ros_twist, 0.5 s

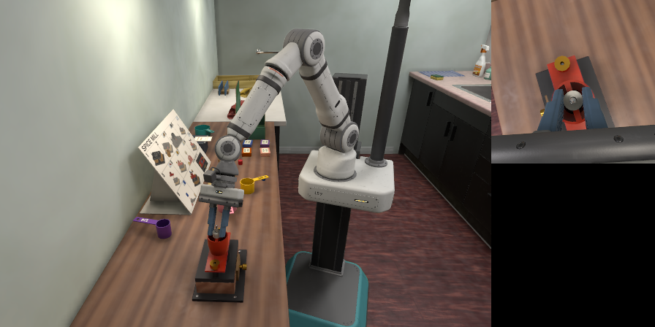R 627 -242 158, 52 4 -85, 8 -100 0, 22. Base. Camera 1231 90 704, -83 -33 -45, -36 93 -2

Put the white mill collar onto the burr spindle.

twist: {linear: {x: -0.004, y: -0.001, z: 0.006}, angular: {x: 0.00, y: 0.00, z: 0.00}}
gripper: {position: 0.036}
cmd_vel: {linear: {x: 0.000, y: 0.000}, angular: {z: 0.000}}
